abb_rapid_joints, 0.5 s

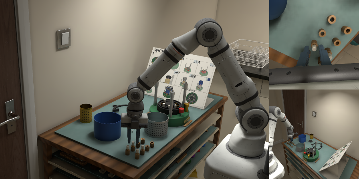R joints -31 28 113 0 39 85, 476 248 64, 0 0 -100, -80 -60 0, 24. Torso joints 508. Base. Camera -226 1359 815, 50 -79 -36, -83 -55 5
MoveAbsJ [-31.0,28.2,113.1,-0.4,38.5,84.6], vmax, fine, tool0;
g_MoveTo 23.6;
Set_torso [507.9];
Set_base [0.0,0.0,0.0];

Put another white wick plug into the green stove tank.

MoveAbsJ [-31.0,28.4,113.1,-0.4,38.4,85.6], vmax, fine, tool0;
g_MoveTo 9.3;
